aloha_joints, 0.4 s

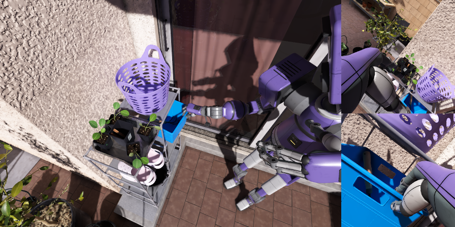R joints -10 12 21 117 -30 -48 55, 343 -473 892, 32 -38 -87, 56 -66 50, 1, tips 15 38 124, 21 54 126, 4 54 125, -13 54 121. L joints 110 41 -31 109 99 -90 101, 367 50 1482, -13 -87 -48, -98 4 19, 96, tips 15 12 123, 21 -106 124, 4 -106 125, -13 -107 122. Torso joints 512. Camera 654 128 1826, -20 -56 -80, -92 40 -5
[1.926, 0.712, -0.550, 1.901, 1.723, -1.567, 1.765, 1.00, 0.015, 0.012, 0.123, 0.021, -0.106, 0.124, 0.004, -0.106, 0.125, -0.013, -0.107, 0.122, -0.174, 0.212, 0.360, 2.043, -0.530, -0.836, 0.952, 0.01, 0.015, 0.038, 0.124, 0.021, 0.054, 0.126, 0.004, 0.054, 0.125, -0.013, 0.054, 0.121, 0.512]

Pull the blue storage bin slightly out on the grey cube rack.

[1.926, 0.712, -0.550, 1.901, 1.722, -1.566, 1.765, 1.00, 0.015, 0.012, 0.123, 0.021, -0.106, 0.124, 0.004, -0.106, 0.125, -0.013, -0.107, 0.122, -0.175, 0.211, 0.360, 2.043, -0.532, -0.834, 0.952, 0.13, 0.015, 0.032, 0.124, 0.021, 0.062, 0.126, 0.004, 0.061, 0.125, -0.013, 0.063, 0.121, 0.512]
